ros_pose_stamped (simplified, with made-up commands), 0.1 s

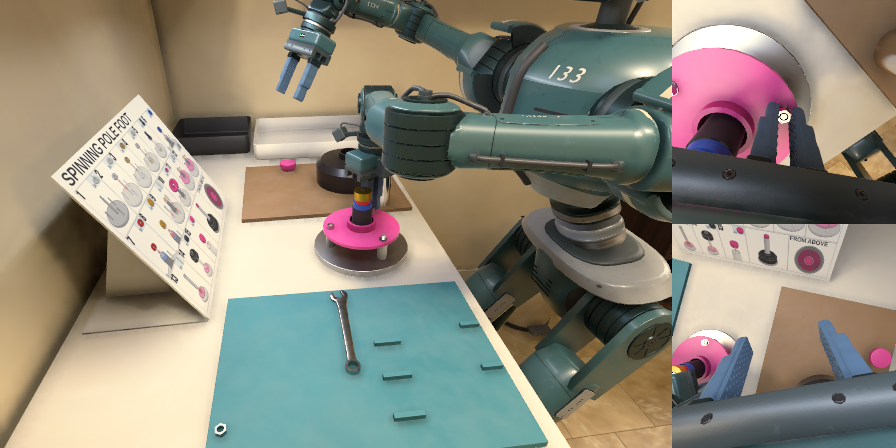R 474 -303 273, 46 21 -86, 43 -90 1, 66. L 326 -151 73, 0 0 -100, -87 -49 0, 12. Base. Camera 517 580 477, -13 -85 -52, -99 16 0
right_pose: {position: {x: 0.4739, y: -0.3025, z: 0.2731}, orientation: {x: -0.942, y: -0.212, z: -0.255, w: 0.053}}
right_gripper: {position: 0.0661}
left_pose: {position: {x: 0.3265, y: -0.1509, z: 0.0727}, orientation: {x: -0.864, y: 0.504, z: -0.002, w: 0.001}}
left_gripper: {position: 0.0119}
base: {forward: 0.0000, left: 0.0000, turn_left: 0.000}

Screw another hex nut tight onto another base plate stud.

right_pose: {position: {x: 0.4740, y: -0.3026, z: 0.2730}, orientation: {x: -0.942, y: -0.212, z: -0.255, w: 0.053}}
left_pose: {position: {x: 0.3267, y: -0.1507, z: 0.0727}, orientation: {x: -0.714, y: 0.700, z: -0.001, w: 0.003}}
left_gripper: {position: 0.0000}
